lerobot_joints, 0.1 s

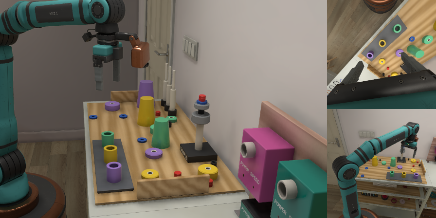R joints 13 1 82 0 97 -13, 641 -133 1123, 0 0 -100, 0 100 0, 106. Base. Camera 1163 -1150 1436, -29 90 -33, 95 32 4
{"j1.pos": 12.9, "j2.pos": 0.9, "j3.pos": 81.7, "j4.pos": 0.0, "j5.pos": 97.3, "j6.pos": -12.9, "grip.pos": 97, "forward.pos": 0.0, "left.pos": 0.0, "turn_left.pos": 0.0}

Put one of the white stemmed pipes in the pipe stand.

{"j1.pos": 9.4, "j2.pos": 0.5, "j3.pos": 82.4, "j4.pos": 0.1, "j5.pos": 97.1, "j6.pos": -5.2, "grip.pos": 67, "forward.pos": -0.1, "left.pos": 0.1, "turn_left.pos": 0.0}
